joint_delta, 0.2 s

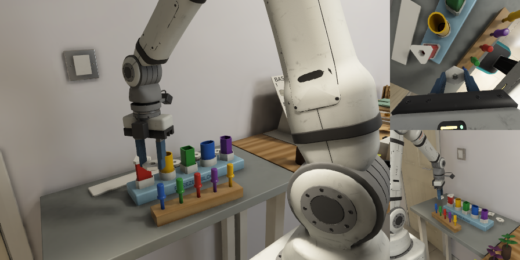R joints -14 11 122 1 47 71, 460 100 139, 0 1 -100, -84 -54 0, 42. Torso joints 452. Base. Camera -94 346 409, 79 -54 -31, -58 -81 -6

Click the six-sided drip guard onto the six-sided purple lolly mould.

R574496493495508503491 B500500500
